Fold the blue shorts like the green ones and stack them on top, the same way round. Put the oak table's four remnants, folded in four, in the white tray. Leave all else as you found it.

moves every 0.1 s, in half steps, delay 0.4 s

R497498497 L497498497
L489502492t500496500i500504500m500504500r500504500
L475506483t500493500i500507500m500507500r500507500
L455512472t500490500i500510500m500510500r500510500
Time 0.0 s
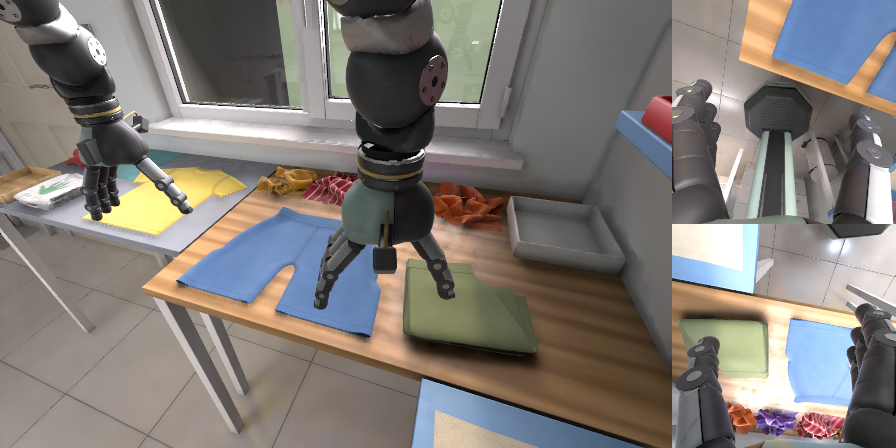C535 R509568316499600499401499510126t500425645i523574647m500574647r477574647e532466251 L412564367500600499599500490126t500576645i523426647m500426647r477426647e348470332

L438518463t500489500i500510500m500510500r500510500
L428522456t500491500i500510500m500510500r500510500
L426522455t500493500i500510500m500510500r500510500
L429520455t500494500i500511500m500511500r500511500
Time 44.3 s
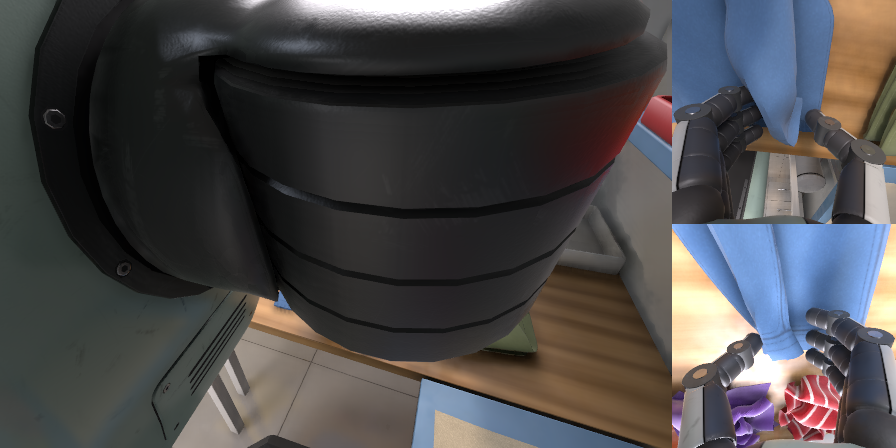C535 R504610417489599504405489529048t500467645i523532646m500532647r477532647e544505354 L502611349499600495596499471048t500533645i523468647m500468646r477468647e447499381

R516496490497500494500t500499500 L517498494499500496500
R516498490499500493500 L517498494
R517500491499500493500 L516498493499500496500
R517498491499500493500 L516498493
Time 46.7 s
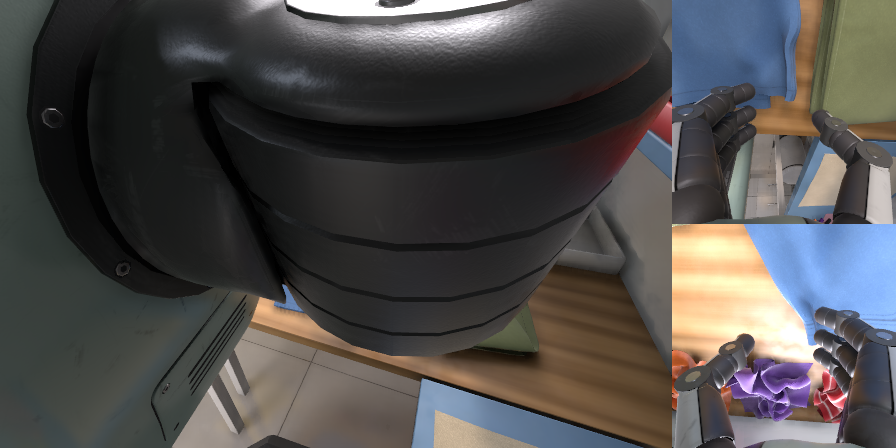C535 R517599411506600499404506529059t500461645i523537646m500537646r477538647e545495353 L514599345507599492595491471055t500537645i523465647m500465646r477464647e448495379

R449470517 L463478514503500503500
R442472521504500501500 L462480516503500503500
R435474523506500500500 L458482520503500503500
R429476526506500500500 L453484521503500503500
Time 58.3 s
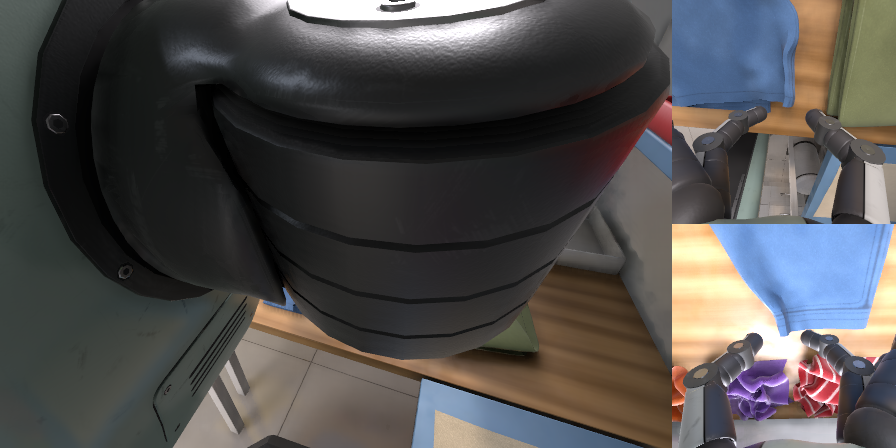C535 R507599416500600500406500533035t500470645i523602629m500523647r477600632e540496355 L510599345500600500594500467036t500530645i523398629m500476646r477397629e452493375

R499506499r500504496 L499506499
R499508499r500502498 L500508500
R499508499t500501500 L500510500i500498498
R500510500r500503498 L499512499
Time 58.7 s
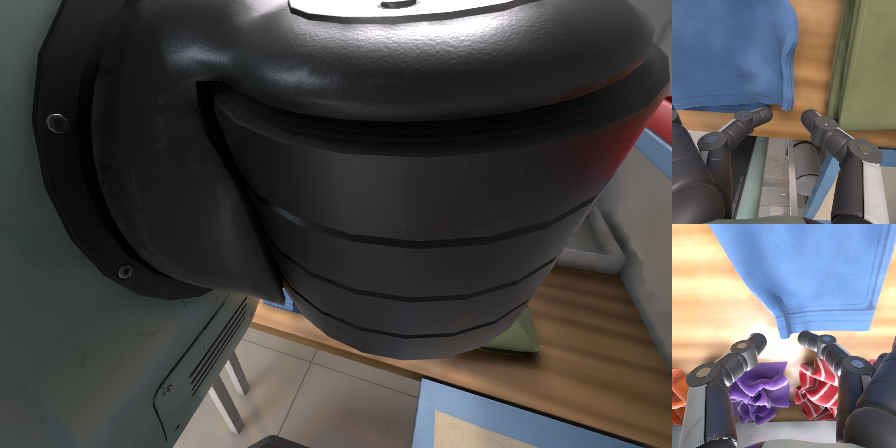C535 R507601416500600500406500533031t500473645i523602629m500522646r477599632e539497356 L510601346500600500594500467028t500526644i523397629m500480646r477398629e452494375

R500512500r500504497 L497512500
R499512499r500502498 L497512500
R497512500 L497512500
R499512499 L499514499
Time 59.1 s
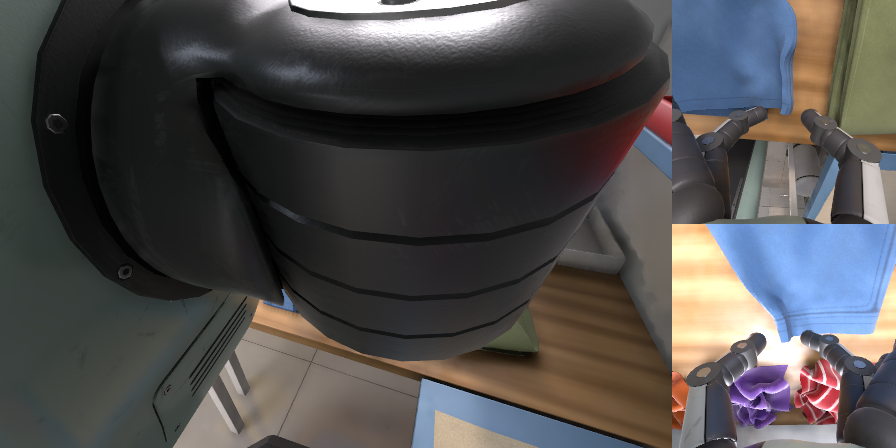C535 R508603416500600500406500533033t500473645i523602629m500524647r477600632e539499356 L510603346500600500594500467033t500526645i523399631m500476647r477398629e453495375

R499514499r500502498 L499514499
R499514499 L499514499
R499516499 L497516500
R499514499e489506506 L497516500e500522503
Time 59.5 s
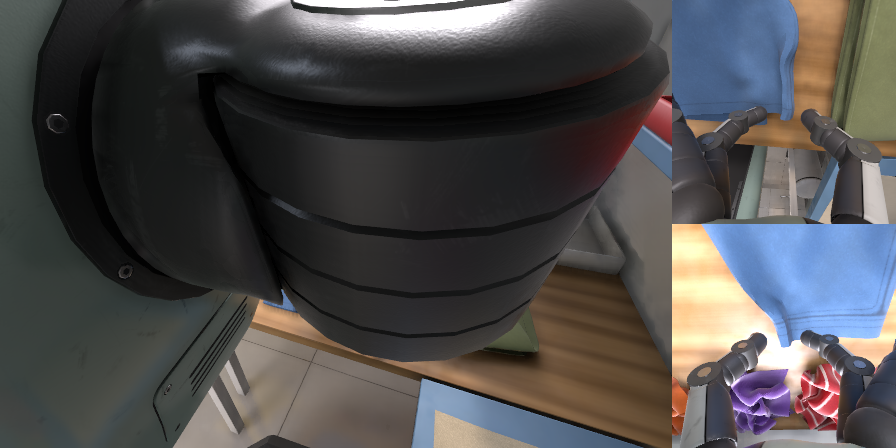C535 R508606417499600500406500533033t500474645i523602629m500524647r477601630e539501356 L510606346500600500594500467033t500526645i523399631m500476647r477398629e453497375

R499510499 L499512499e496528510
R497506500 L499508499e497524506
Le499516501
hold
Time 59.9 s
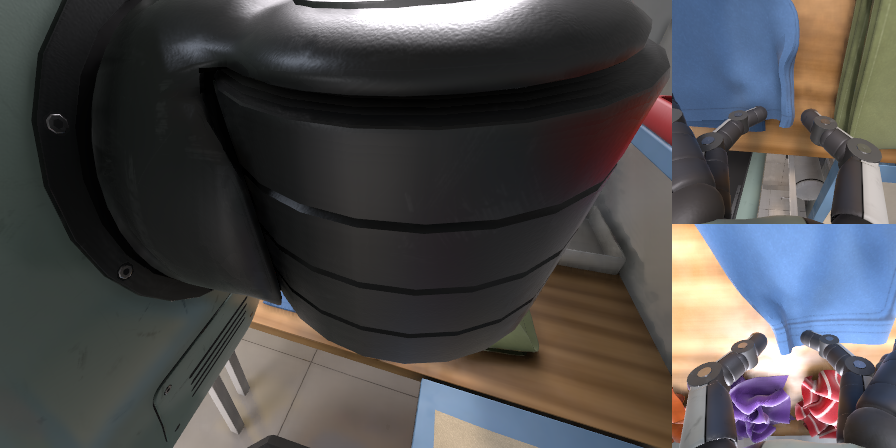C535 R508609417500600500406500533033t500474645i523602629m500524647r477601631e538503357 L510609346500600500594500467033t500526645i523399631m500476647r477398629e454499375

R499496499
hold
hold
hold
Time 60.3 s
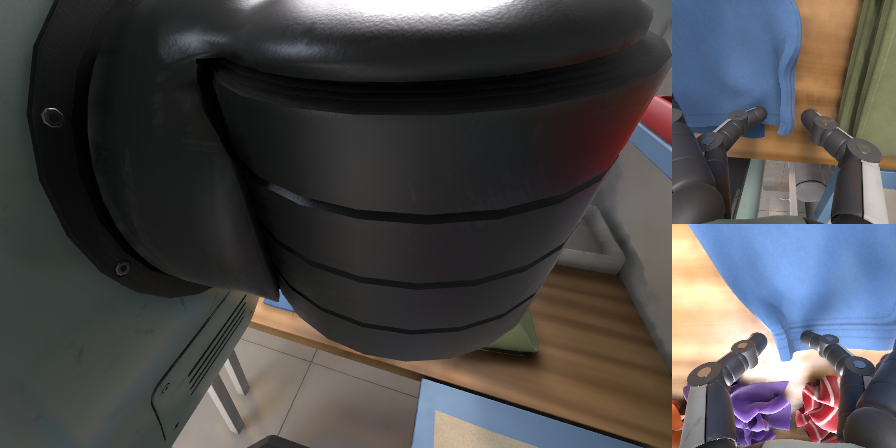C535 R508612417500600500406500533033t500474645i523602629m500524647r477601631e538504357 L511612346500600500594500467033t500526645i523399631m500476647r477398629e454504376

Rt500504500m500497500r500502498 Lt500497500i500498498m500504500
R499498499t500506500m500495500 Lt500495500m500505500
Rm500495500 Lm500505500
Rt500506500m500495500 Lt500495500m500505500
Rt500506500m500495500 Lt500495500m500505500
Rt500506500m500495500 Lt500495500m500505500
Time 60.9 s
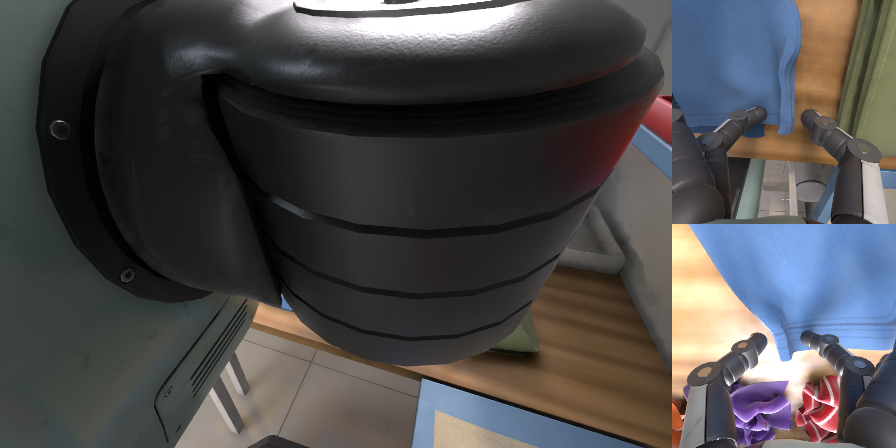C535 R508611417500600500406500533032t500475645i523602629m500524647r477600631e538504357 L511612346500600500594500467032t500526645i523399631m500476647r477398629e453504376

Rt500506500m500495500 Lt500495500m500505500
Rt500506500m500495500 Lt500495500m500505500
Rt500506500m500495500 Lt500495500m500505500
Rt500506500m500495500 Lt500495500m500505500
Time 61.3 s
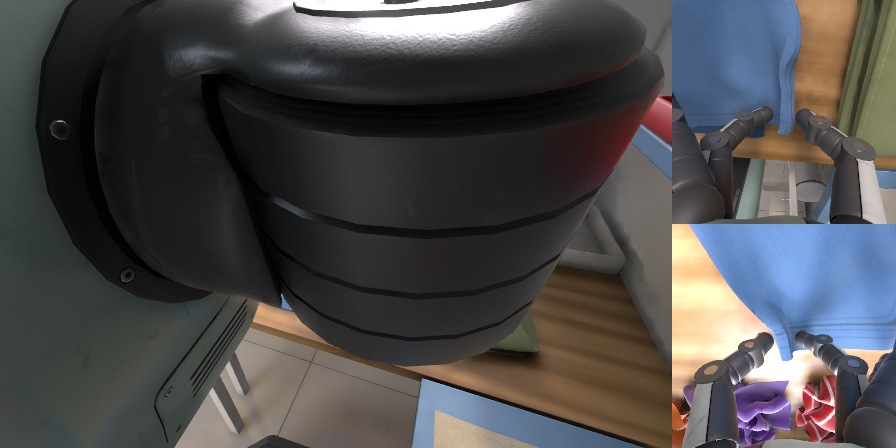C535 R508611417500600500406500533019t500481645i523602629m500518647r477600632e538504357 L511612346500600500594500467020t500520645i523400631m500482647r477398629e453504376

Rt500506500m500494500 Lt500495500m500506500
Rt500506500m500494500 Lt500495500m500506499
Rt500506499m500493499 Lt500494500m500507499
Rt500507499m500491498 Lt500494500m500507499
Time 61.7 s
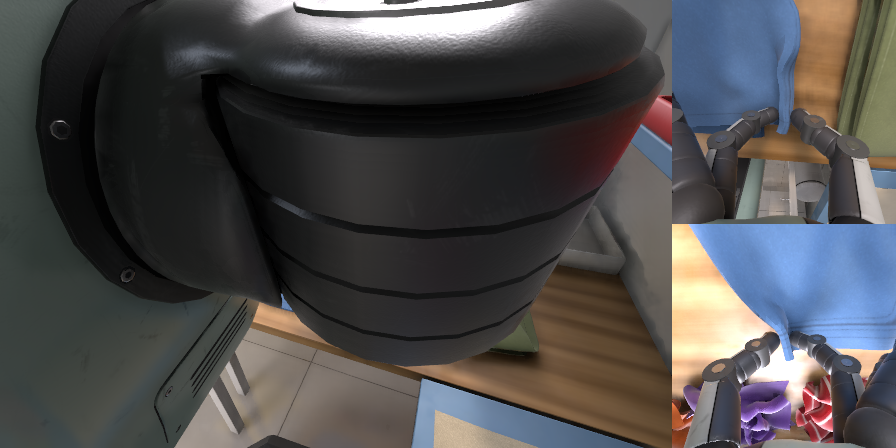C535 R508611417500600500406500533007t500488645i523602629m500512647r477600632e538504357 L511612346500600500594500467010t500515645i523400631m500488647r477398629e453504376

Rt500508496i500499501m500486494 Lt500494499
Rt500519489i500496504m500468482r500499500 Lt500497499m500505498
Rt500529481i500494505m500455467r500497503 Lt500485493i500500499m500522489r500501501
Rt500531479i500494505m500452463r500494504 Lt500474485i500502502m500537475r500503503
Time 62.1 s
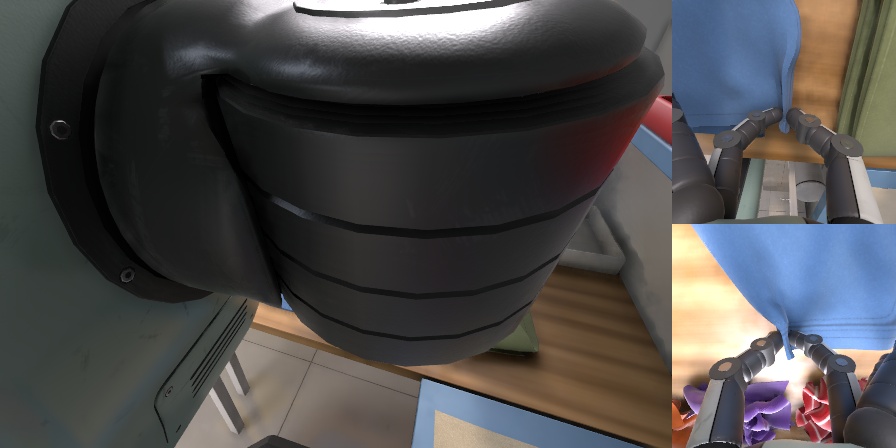C535 R508611417500600500406500533002t500492646i523602629m500511649r477600632e538504357 L511612346500600500594500467001t500511645i523400631m500492647r477398629e453504376

Ri500494505r500495504 Lt500467479i500505504m500546464r500505504
Ri500494505r500494504 Li500506504r500506505
Ri500493505r500493504 Li500506505r500506505
Rr500495503 Li500507504r500506505
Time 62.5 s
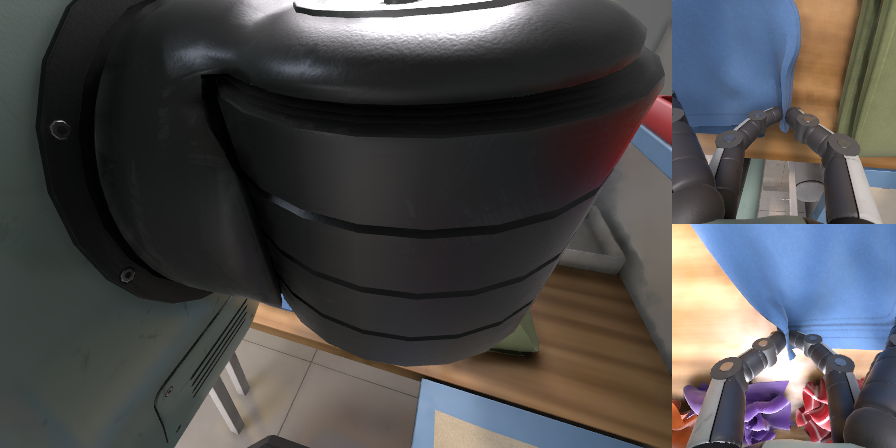C535 R508611417500600500406500533000t500494645i523598633m500510649r477596635e538504357 L511612346500600500594500467000t500510646i523401632m500492648r477398629e453504376

Rr500494503 Li500507504r500507504
Ri500496502r500493504 Li500506504r500507504
Ri500495503 Li500507504r500507504
Ri500495503r500495503 Lr500506504
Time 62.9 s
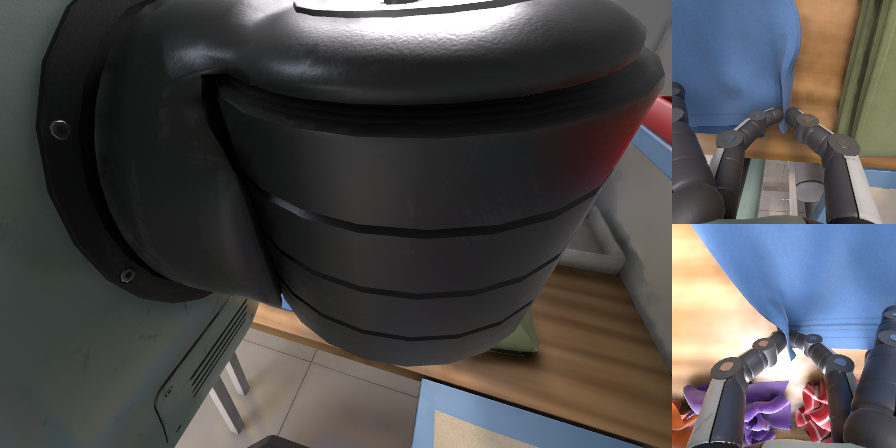C535 R508611417500600500406500533000t500494645i523591639m500510649r477588640e538504357 L511612346500600500594500467000t500510646i523408638m500493648r477405635e453504376

Ri500495502 Li500503502r500506503
Ri500497501 Li500503501r500506503
Ri500497501 Li500502501r500506503
R496498499i500496502r500500499 Li500501500
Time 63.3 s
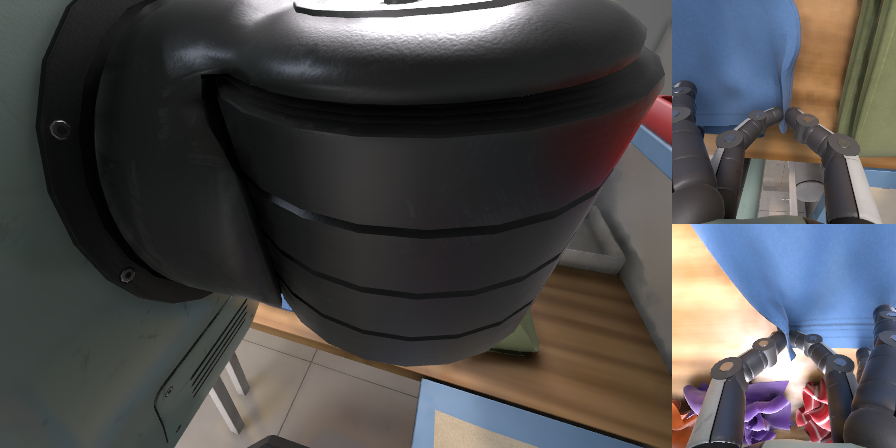C535 R508611417500600500406500533000t500494645i523586642m500510649r477582644e538504357 L511612346500600500594500467000t500510646i523416643m500493648r477413640e453504376

Li500502500r500503502
Rr500499500
Rr500499501 Li500502501
hold
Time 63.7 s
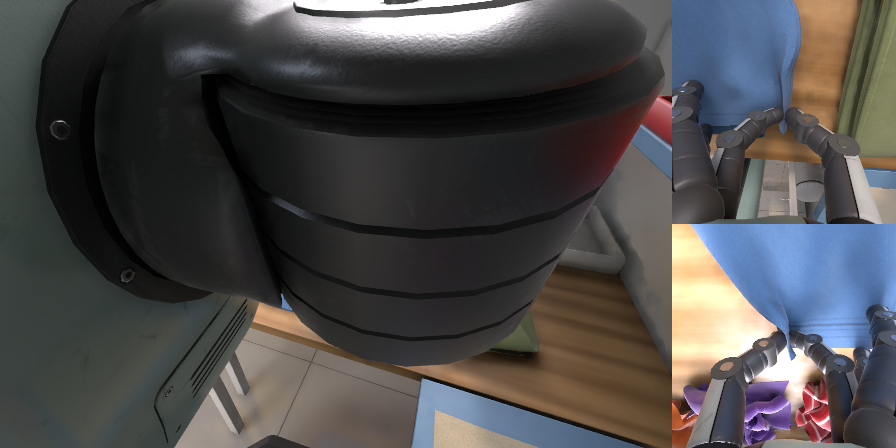C535 R508611417500600500406500533000t500494645i523581644m500510649r477579645e538504357 L511612346500600500594500467000t500510646i523420644m500493648r477420644e453504376

L497496500
R496492499r500499500 L494488500
R493484499 L489476500
R490476501 L480460500
R486470503 L473450501
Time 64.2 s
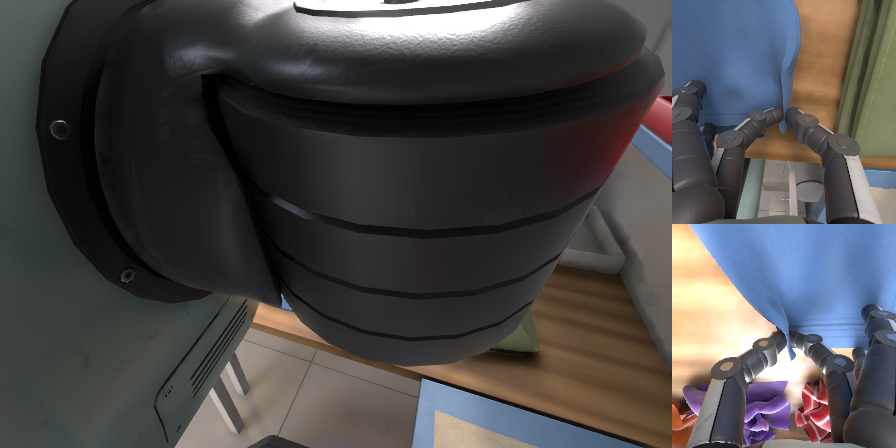C535 R508611417500600500406500533000t500494645i523578645m500510649r477578645e538504357 L511612346500600500594500467000t500510646i523422645m500493648r477422645e453504376

R482468504 L472448503
R482470504 L470450504
R484470504 L467448504
R483472503 L466450506
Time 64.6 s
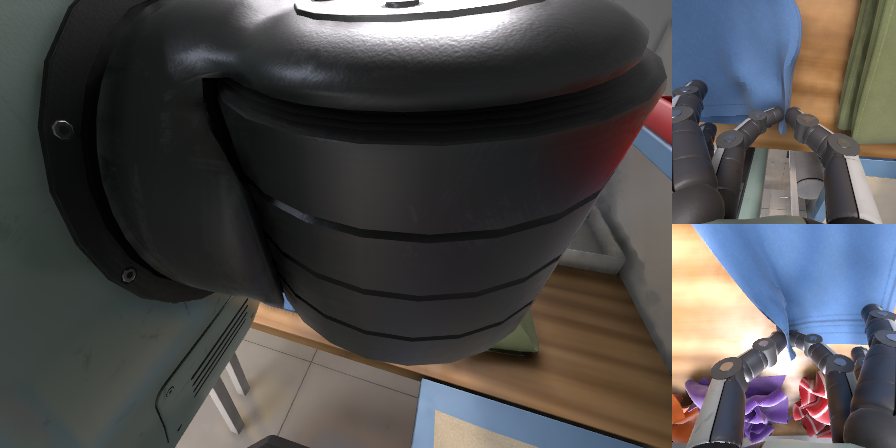C535 R507608417500600500406500533000t500494645i523578645m500510649r477577645e537502357 L508605346500600500594500467000t500510646i523422645m500493648r477422645e451501378

R479472504 L463450509
R479472504 L462450507e465452513
R479472504 L462452507e463438506
R479476504 L460456509e460452509
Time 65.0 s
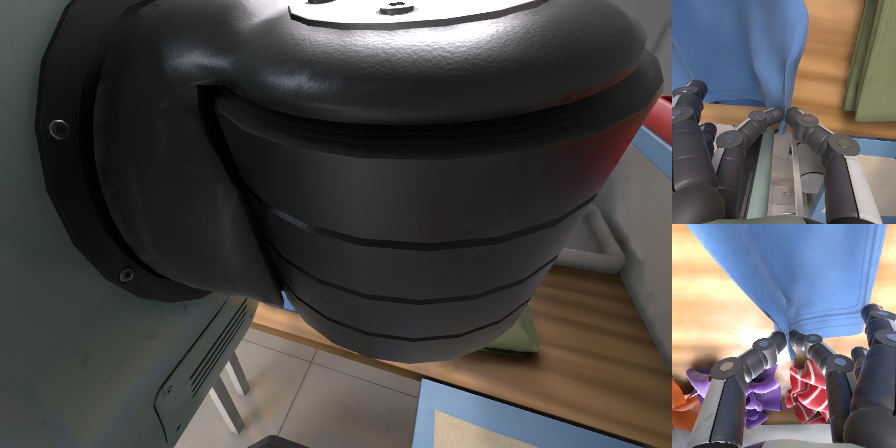C535 R503602418500600500406500533000t500494645i523578645m500510649r477578645e535499358 L502594348500600500594500467000t500510646i523422645m500493648r477422645e445494382

R479478504 L458458509e455468514
R477478506 L458460509
R477482506 L458464511
R475482506 L455468511
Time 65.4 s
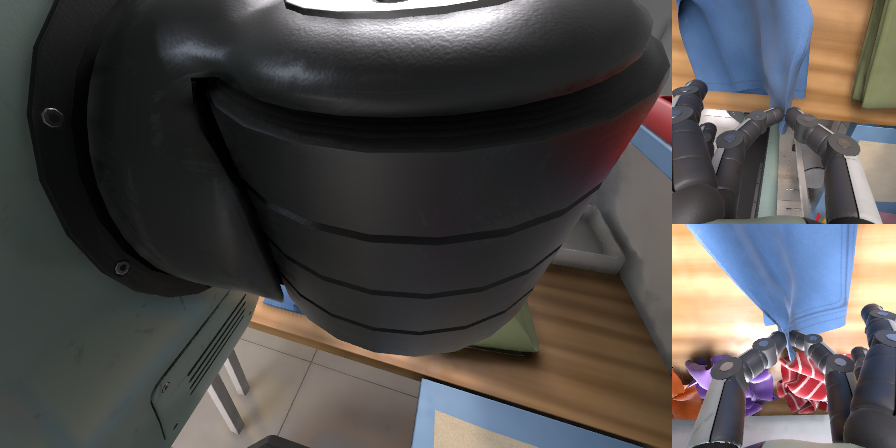C535 R499596420500600500406500533000t500494645i523578645m500510649r477578645e532496358 L494584350500600500594500467000t500510646i523422645m500493648r477422645e437483384

R475484506 L452472511
R475486506 L452474511
R473488507 L453476513
R473488507 L449476514e443480509
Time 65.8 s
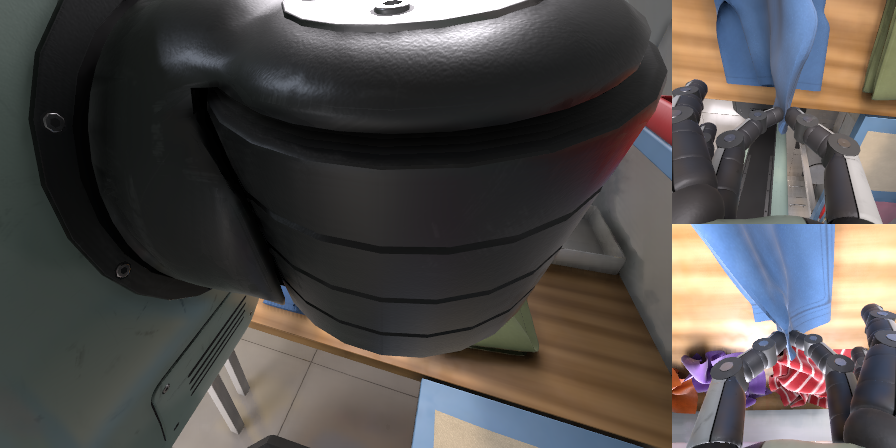C535 R494592422500600500406500533000t500494645i523578645m500510649r477578645e528494359 L485576352500600500594500467000t500510646i523422645m500493648r477422645e428477387

R470490507 L446478514e439464499
R470490507 L446480514e439462496
R469490509 L445482516e438478500
R472492509 L446486514e436492504
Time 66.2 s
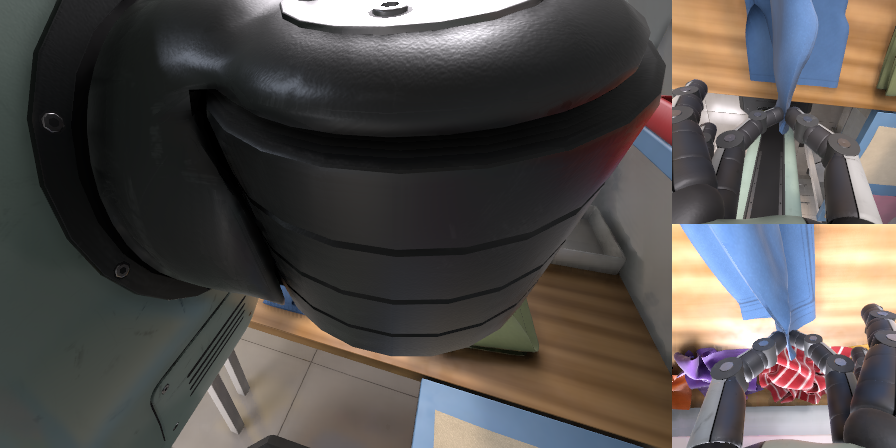C535 R489589424500600500406500533000t500494645i523578645m500510649r477578645e523493361 L474571355500600500594500467000t500510646i523422645m500493648r477422645e416473390

R476496507 L453490513
R482496504 L467492510
L484496504
R500498497
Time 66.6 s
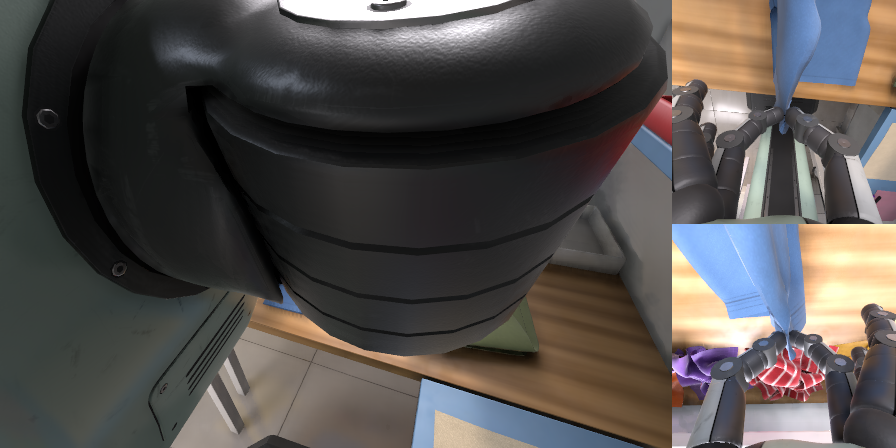C535 R482588426500600500406500533000t500494645i523578645m500510649r477578645e516493362 L462567359500600500594500467000t500510646i523422645m500493648r477422645e403466390

hold
hold
hold
hold
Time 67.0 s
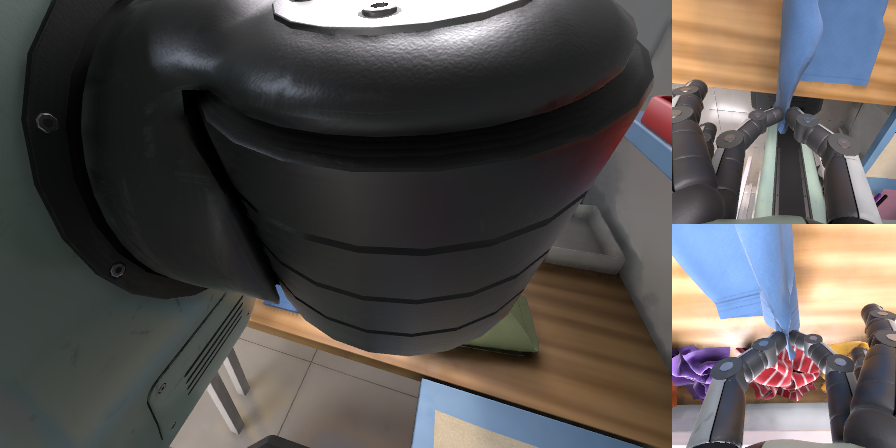C535 R479587427500600500406500533000t500494645i523578645m500510649r477578645e512494363 L456566361500600500594500467000t500510646i523422645m500493648r477422645e394466390

R501498496 L501498496
hold
L503498497
hold
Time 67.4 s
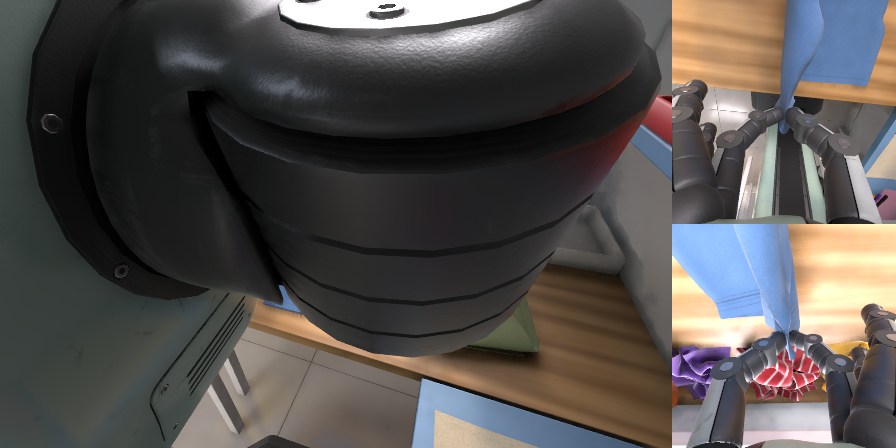C535 R479587427500600500406500533000t500494645i523578645m500510649r477578645e512494363 L456566361500600500594500467000t500510646i523422645m500493648r477422645e394466390

hold
hold
hold
hold
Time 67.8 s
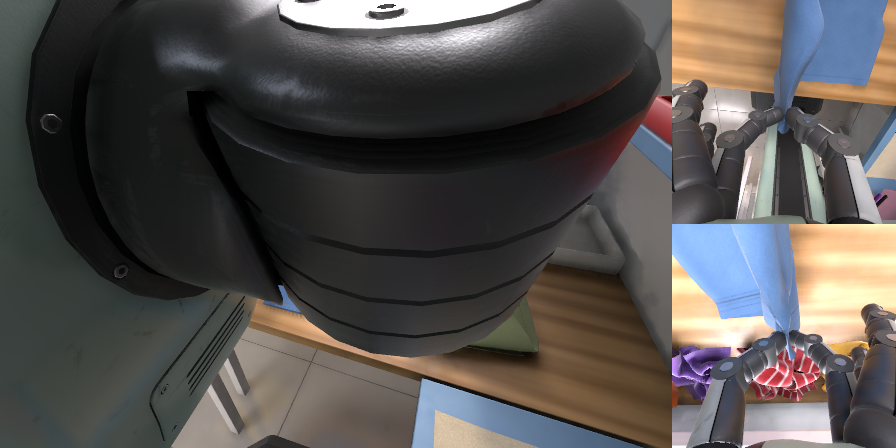C535 R479587427500600500406500533000t500494645i523578645m500510649r477578645e512494363 L457566361500600500594500467000t500510646i523422645m500493648r477422645e395466390

hold
hold
hold
hold
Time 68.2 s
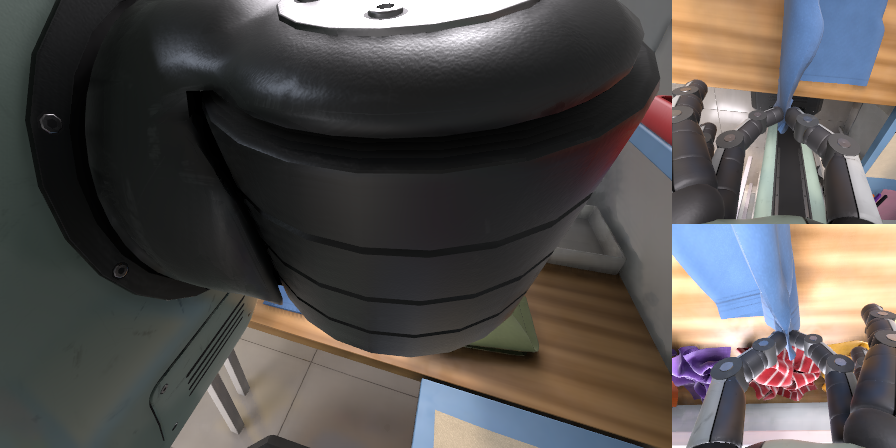C535 R479587427500600500406500533000t500494645i523578645m500510649r477578645e512494363 L457566361500600500594500467000t500510646i523422645m500493648r477422645e395466390

hold
hold
hold
hold
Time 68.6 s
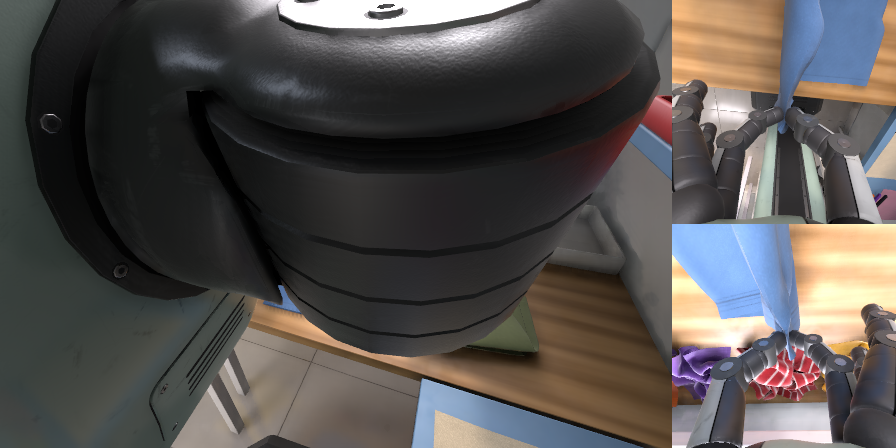C535 R479587427500600500406500533000t500494645i523578645m500510649r477578645e512494363 L457566361500600500594500467000t500510646i523422645m500493648r477422645e395466390

hold
hold
hold
hold
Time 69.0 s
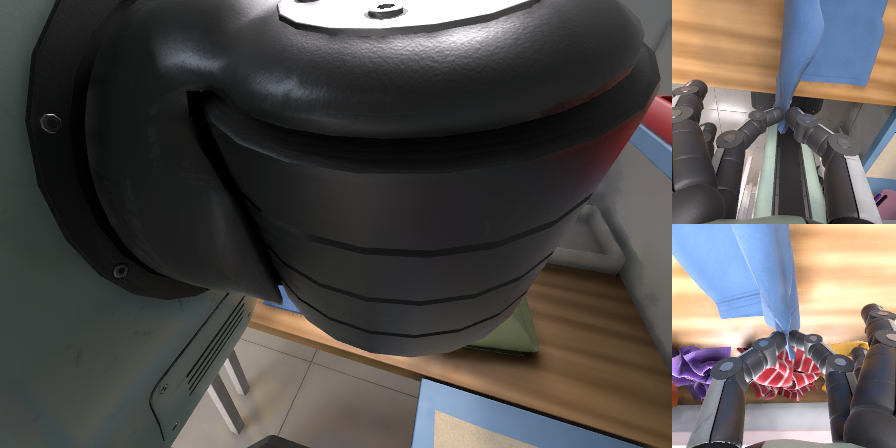C535 R479587427500600500406500533000t500494645i523578645m500510649r477578645e512494363 L457566361500600500594500467000t500510646i523422645m500493648r477422645e395466390

hold
hold
hold
hold
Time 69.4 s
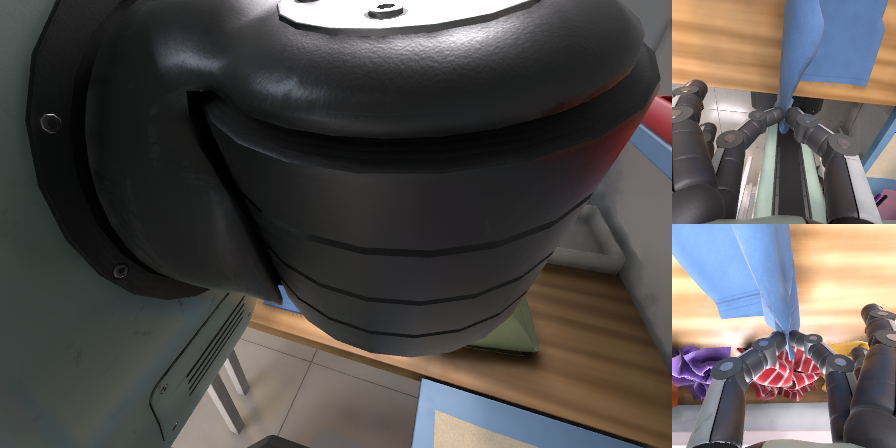C535 R479587427500600500406500533000t500494645i523578645m500510649r477578645e512494363 L457566361500600500594500467000t500510646i523422645m500493648r477422645e395466390

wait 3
R506500494501500501500 L510502493
R513504493503500503500 L521508487
R520508491503500506500 L534516483500500503500
R524510490503500508500 L541520482500500506500
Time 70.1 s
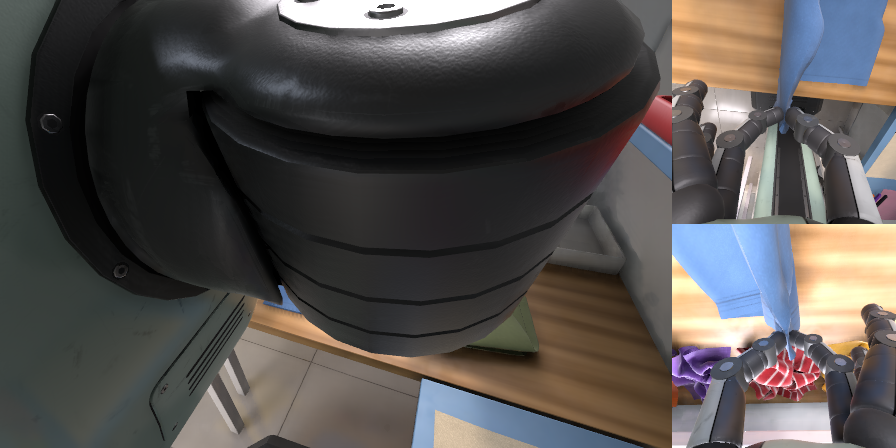C535 R479587427500600500406500533000t500494645i523578645m500510649r477578645e512494363 L457566361500600500594500467000t500510646i523422645m500493648r477422645e395466390

R525510489503500508500 L545522480
R524510490503500508500 L544524482501500504500
R521512490503500508500 L538526482
R521514490503500508500e542506489 L538528482500500503500
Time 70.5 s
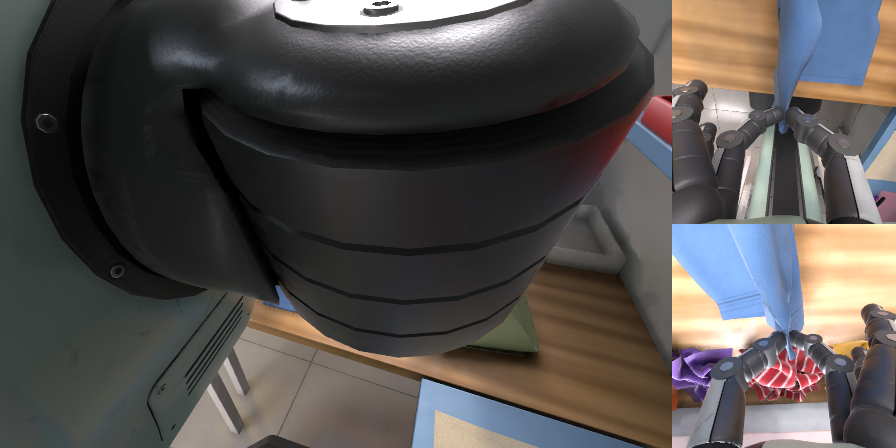C535 R482589426497600501406497533000t500494645i523578645m500511649r477578645e517494362 L462568359498600500594501467000t500510646i523422645m500493648r477422645e401467390

R518514490504500510500 L537528483500500503500
R518514490503500508500 L534530483501500504500
R518516490503500508500 L534534483501500504500
R517516491504500507500 L532536484499500504500
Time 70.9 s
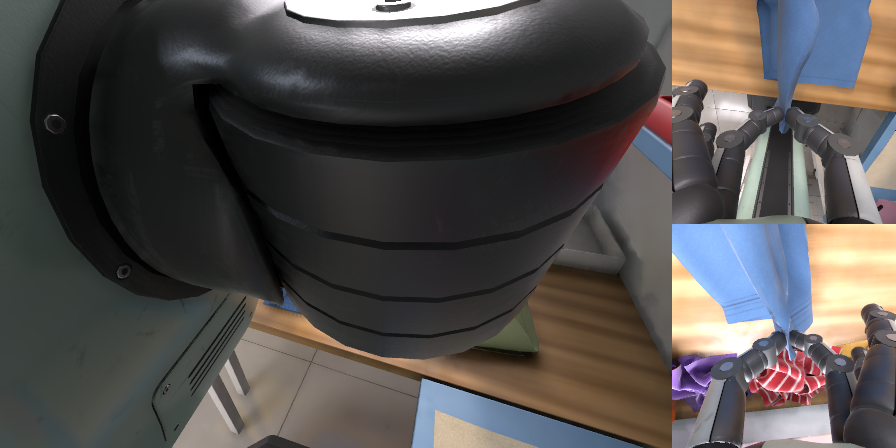C535 R487592424491599504406490533000t500494645i523578645m500511649r477578645e528496360 L471574355495600500594505467000t500510646i523422645m500493648r477422645e415470389

R517518491504500507500 L531538486499500504500
R516518493503500508500 L531538486500500503500
R516518493503500508500 L530538487500500503500
R516520493503500508500 L527540487500500503500
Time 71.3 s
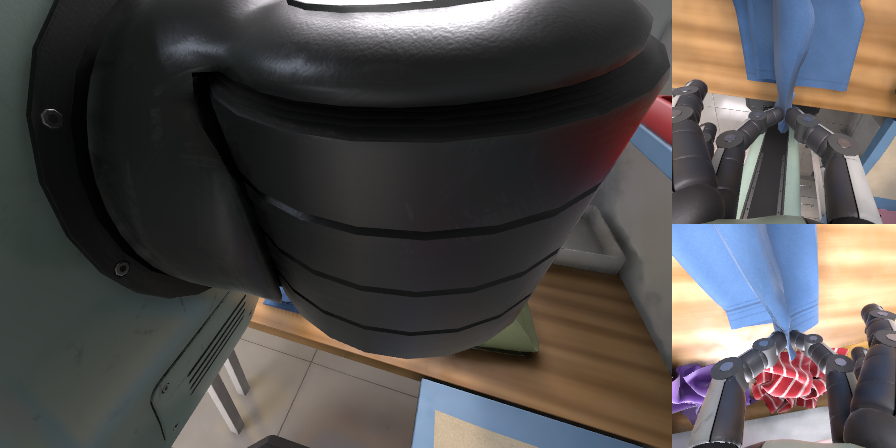C535 R491595423484599506407483533000t500494645i523578645m500511649r477578645e536498357 L479581352491600500594508467000t500510646i523422645m500493648r477422645e427475386

R514522491503498508500 L524540487501500504500
R513522493504498507500 L524542487500500506500
R513522493506500508500 L523540489499500504500
R513524493504500510500 L521542490499500504500
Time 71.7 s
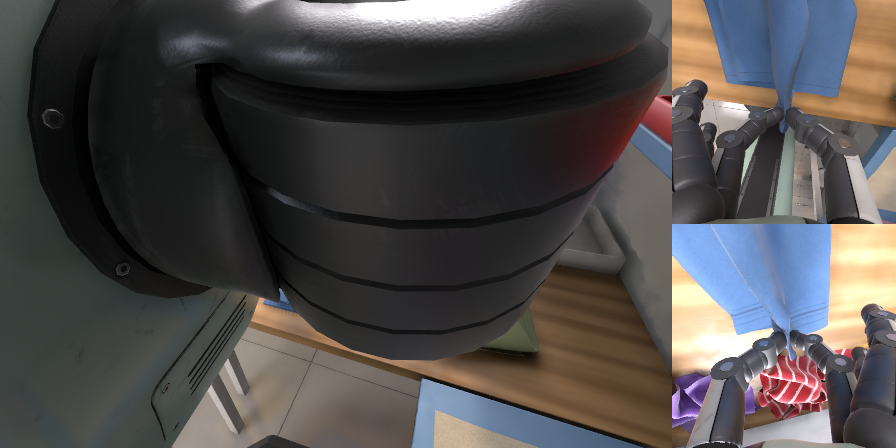C535 R495600422478597508408477533000t500494645i523578645m500511649r477578645e544501354 L486590349488599500594511467000t500510646i523422645m500493648r477422645e438481383

R511524494504500510500 L520544491499500504500e534528477
R510524496504500510500 L517544491499500504500e532526476
R507520496503500508500 L513534493e523532486
R503514497503500506500 L508524494501500501500e513534496
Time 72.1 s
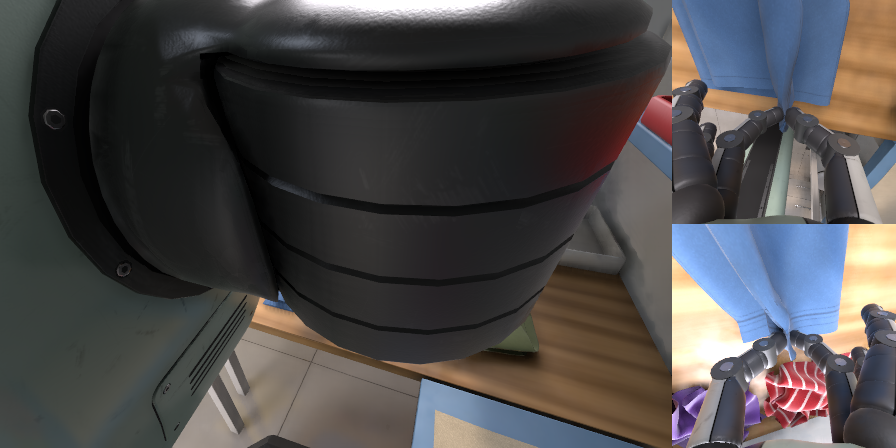C535 R498605420472595511410470532000t500494645i523578645m500511649r477578645e550506351 L491599347484599499593515467000t500509646i523422645m500493648r477422645e446488379

L503512497t500468479
R499500499
L497498497
hold
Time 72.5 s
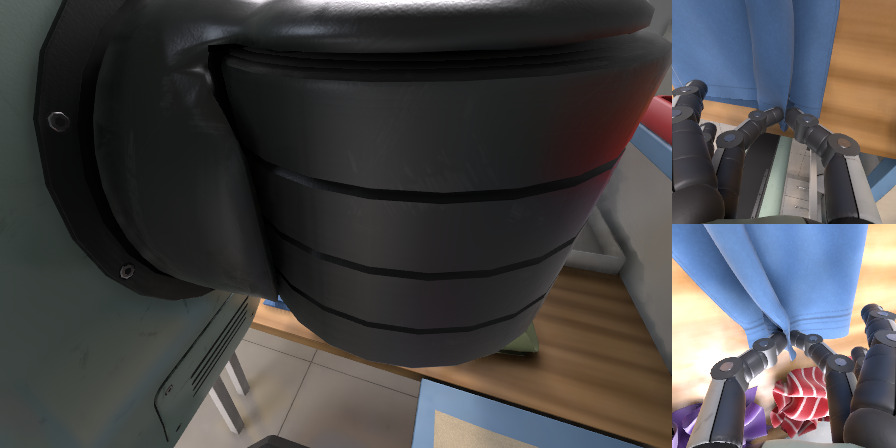C535 R500610420466593513412463531000t500494645i523578645m500511649r477578645e555510348 L495608345481598498593517467000t500509646i523422645m500493648r477422645e453495375

hold
hold
R497498500 L496500499
R494498500
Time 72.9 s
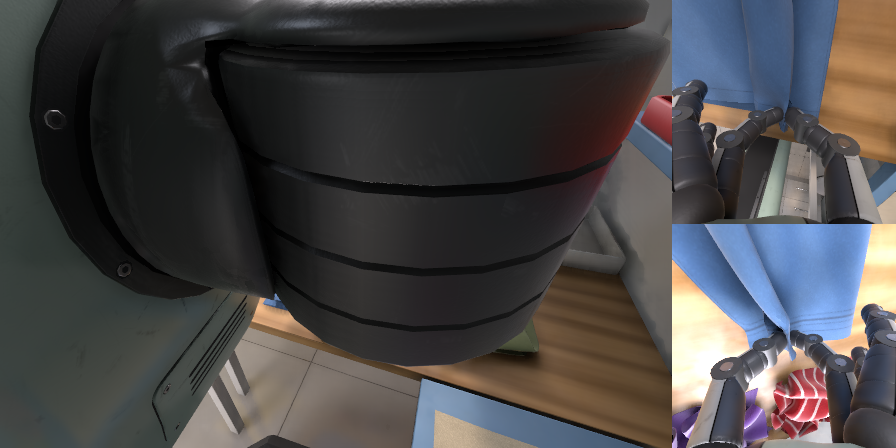C535 R500610420465593514412463530000t500494645i523578645m500511649r477578645e555511347 L495609345481598499593518467000t500509646i523422645m500493648r477422645e454497374

hold
hold
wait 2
R501498499499500499500 L500500497499500499500
R504500499 L504502496497500497500
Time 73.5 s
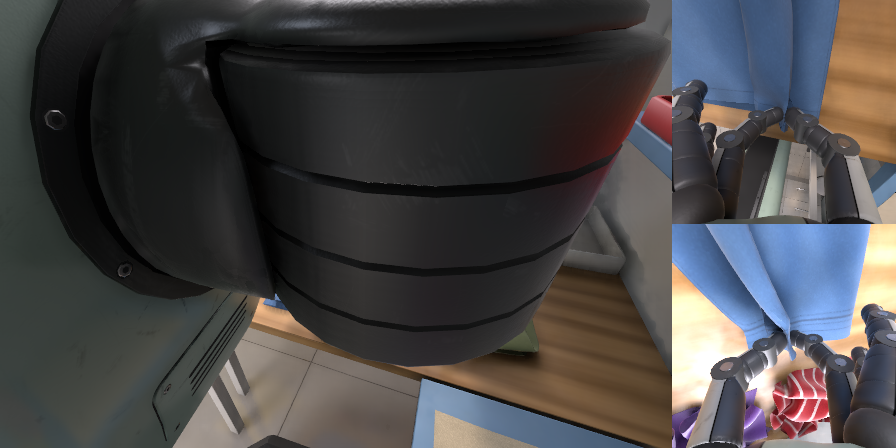C535 R500610420465593514412463530000t500494645i523578645m500511649r477578645e555511347 L495609345481598499593518467000t500509646i523422645m500493648r477422645e454497374

R506500497499500496500 L507502493497500494500
R508502494497500494500 L510504490497500492500e492520511
R510500496497500494500 L510504490496500490500e487526516
R508502497499500493500 L508504491497500492500e489524514
R506500497 L508504491499500493500
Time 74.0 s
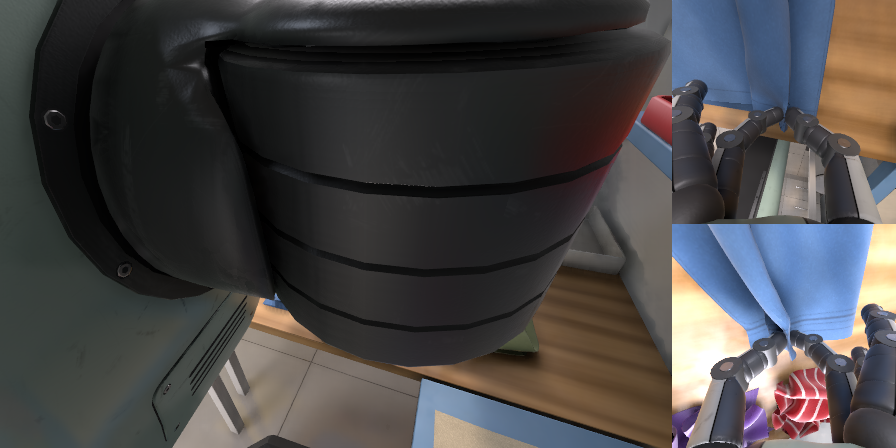C535 R501611420467593513412464531000t500494645i523578645m500511649r477578645e555511348 L496610345483598497593515466000t500509646i523422645m500493648r477422645e453498375

R503500497500500497500 L507504493497500494500
hold
R500498500
hold
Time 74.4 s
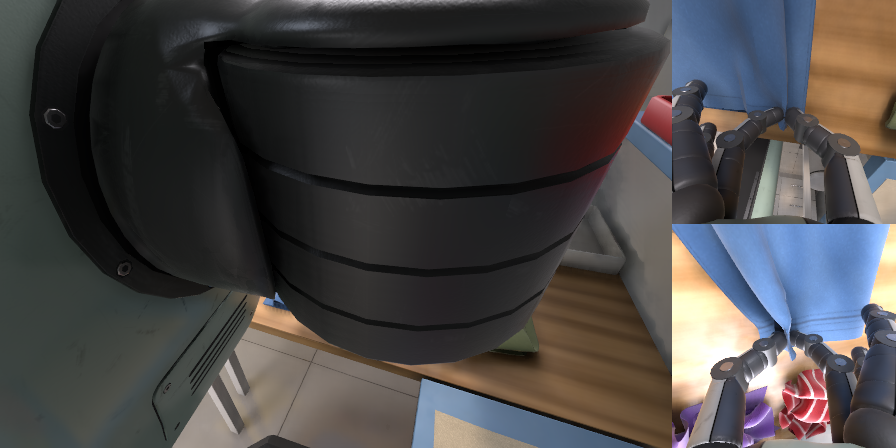C535 R503612419470595512410468531000t500494645i523578645m500511649r477578645e554510348 L499611343488599495594509466000t500509646i523422645m500493648r477422645e452502377

hold
hold
hold
hold
hold
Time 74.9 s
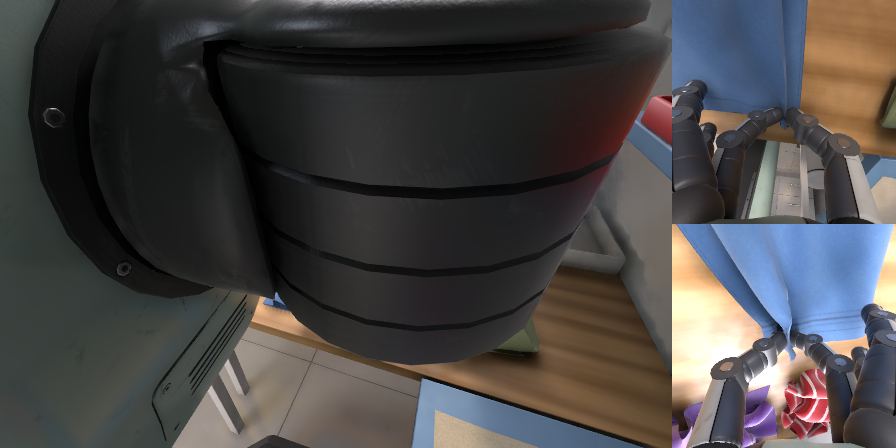C535 R504612419471595511410469531000t500494645i523578645m500511649r477578645e554510348 L500611343490599494594507466000t500509646i523422645m500493648r477422645e451503378

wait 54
R500498497
R503498497 L500500497
R506498497 L501500496
R506498497 L501500496
R503498497
hold
hold
hold
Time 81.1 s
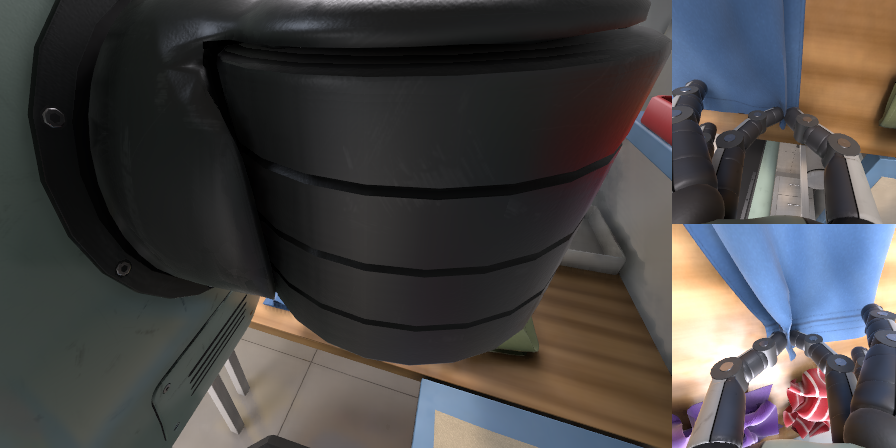C535 R505612419471595512410469531000t500494645i523578645m500511649r477578645e554510348 L500612342490599494594508466000t500509646i523422645m500493648r477422645e451503378

R499498499499500499500 L499498499
R499498499499500496500t500523486i500504498m500460472r500505498 Lt500475485i500495498m500537474r500496498
R500496500497500494500t500504495i500514492m500483489r500515492 Lt500494494i500486492m500514490r500486492
R499496499497500494500t500486500i500517490m500505497r500516491 L499498499t500510499i500486492m500491498r500480488
R499496499499500493500t500483500i500516489m500511498r500513491 L500498497t500514499i500481487m500486499r500483489
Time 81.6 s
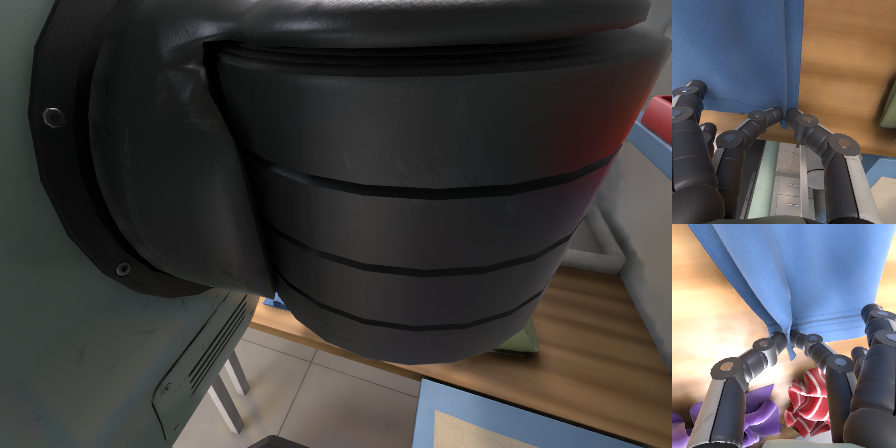C535 R505612418471595511410469531000t500494645i523578645m500511649r477578645e555510348 L500612342490599494594507466000t500509646i523422645m500493648r477422645e452503378

R499498499499500493500t500481501i500513490m500513499r500512491 Lt500515501i500487491m500484501r500488491
R499498499497500492500t500489501i500509493m500509501r500510492 L499498499t500509501i500491492m500490501r500493494
R497496497497500492500t500496501m500503501 Lt500503500m500497500
R497494497497500492500 L500498500i500498498
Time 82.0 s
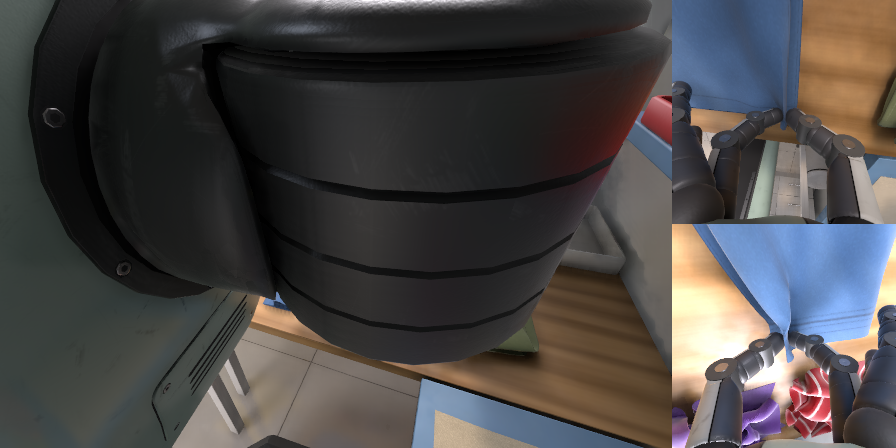C535 R506611418475596510409473532005t500489644i523592638m500511646r477591638e553509349 L500612342490599494594507466005t500512644i523410638m500490645r477406636e452503378

R499496499497502494500t500501500m500499500 Lm500501500
R499498499497502494500 L499496499
R499498499499500496500
L499498499
